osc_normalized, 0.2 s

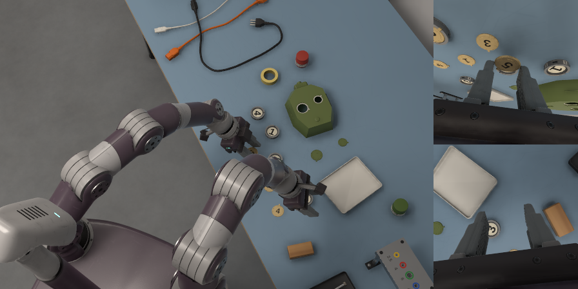R 423 -348 124, 14 -48 -87, -96 -27 -1, 52. L 535 -123 56, 6 -53 -85, 99 13 -1, 35. Camera -132 -439 1692, 36 24 -90, 40 -91 -8

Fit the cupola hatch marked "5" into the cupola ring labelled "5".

[0.002, -0.001, -0.001, 0.000, 0.000, 0.000, -0.12, 0.028, -0.231, -0.006, -0.036, -0.010, -0.167, 0.33]
